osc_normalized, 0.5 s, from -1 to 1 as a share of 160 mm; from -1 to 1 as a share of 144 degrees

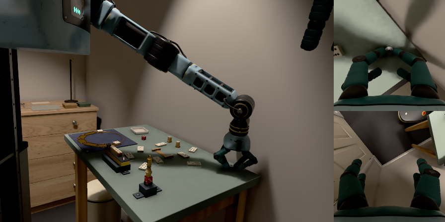R 462 -359 381, 0 0 -100, 0 100 0, 112, tips 19 -66 131, 19 66 131, -19 66 131, -19 -66 131. L 573 168 14, 4 17 -98, 97 -23 0, 13, tips 19 14 131, 19 -15 132, -19 -23 109, -19 23 109. Base. Camera 269 -539 343, 9 98 -20, 99 -8 6

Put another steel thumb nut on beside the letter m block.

[0.000, 0.000, 0.000, 0.000, 0.000, 0.000, -1.00, 0.000, 0.000, 0.000, 0.000, 0.000, 0.000, 0.000, 0.000, 0.000, 0.000, 0.000, 0.000, -0.048, -0.029, 0.173, 0.000, 0.000, 0.000, 1.00, 0.000, 0.000, 0.000, 0.000, 0.000, 0.000, 0.000, 0.000, 0.000, 0.000, 0.000, 0.000, 0.000, 0.000, 0.000]
